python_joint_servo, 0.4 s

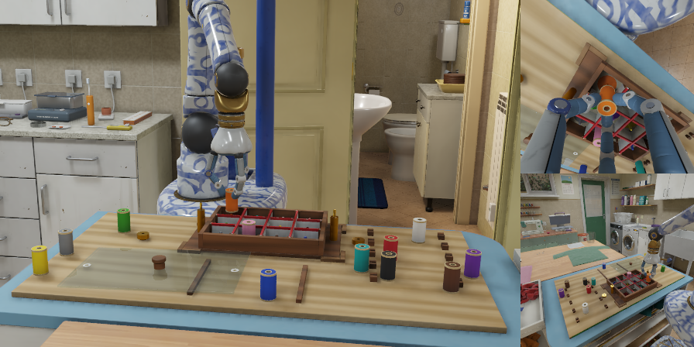R joints -4 -3 22 130 1 53 -71, 328 133 101, 0 0 -100, -10 99 0, 21, tips 0 -19 146, 15 9 146, -17 10 146. Torso joints 478. Base. Camera 1690 409 501, -96 -15 -25, -15 99 1
arm.servo_j([-0.062, -0.059, 0.389, 2.267, 0.025, 0.930, -1.237])
arm.gripper.move(0.021)
arm.move_thumb(0.000, -0.019, 0.146)
arm.move_index(0.015, 0.009, 0.146)
arm.move_middle(-0.017, 0.010, 0.146)
torso.move(0.478)
base.move(0.000, 0.000, 0.000)

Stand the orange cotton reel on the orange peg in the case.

arm.servo_j([-0.065, -0.072, 0.394, 2.290, 0.016, 0.900, -1.225])
arm.gripper.move(0.007)
arm.move_thumb(0.000, -0.005, 0.139)
arm.move_index(-0.004, -0.002, 0.135)
arm.move_middle(0.002, -0.002, 0.135)
